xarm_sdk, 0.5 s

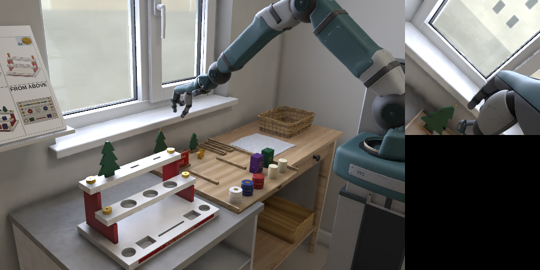R 101 -702 1063, 1 -28 -96, 4 -96 28, 13, tips 15 27 124, 15 67 126, 6 43 74. Base. Camera 965 202 1439, -69 -63 -35, -68 73 3
arm.set_servo_cartesian([100.8, -702.5, 1062.6, 163.5, 0.4, 2.4])
arm.set_gripper_position(111)
arm.move_thumb(15.2, 27.5, 124.1)
arm.move_index(15.2, 66.8, 125.5)
arm.move_middle(6.4, 43.4, 74.0)
base.move(0.0, 0.0, 0.0)

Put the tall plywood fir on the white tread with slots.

arm.set_servo_cartesian([99.8, -778.5, 1005.4, 162.9, 0.4, 2.0])
arm.set_gripper_position(109)
arm.move_thumb(14.8, 26.7, 124.2)
arm.move_index(15.4, 67.1, 124.9)
arm.move_middle(6.3, 43.5, 74.2)
base.move(-0.3, 0.0, 0.0)
